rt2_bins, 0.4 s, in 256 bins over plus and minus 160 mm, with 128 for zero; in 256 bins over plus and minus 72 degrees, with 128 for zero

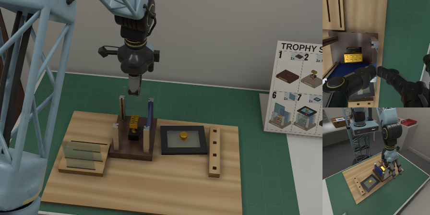R 759 10 185, 11 3 -99, 98 17 11, 0, tips 0 -11 175, 30 97 176, 0 8 177, -30 94 177. Camera -83 -277 963, 70 17 -70, 27 -96 3

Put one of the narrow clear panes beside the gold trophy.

0 127 128 99 128 128 128 255 128 128 128 128 128 128 128 128 128 128 128 128
